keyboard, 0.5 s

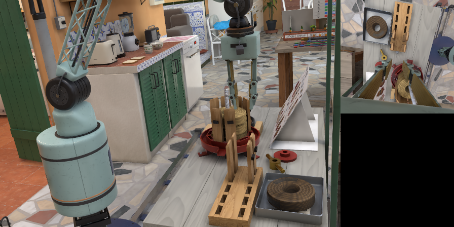R 213 408 1201, -1 100 2, -93 -1 36, 42. Base. Camera 690, -4 33 94, 99 13 0

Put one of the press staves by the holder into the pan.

> d10 f72 s57
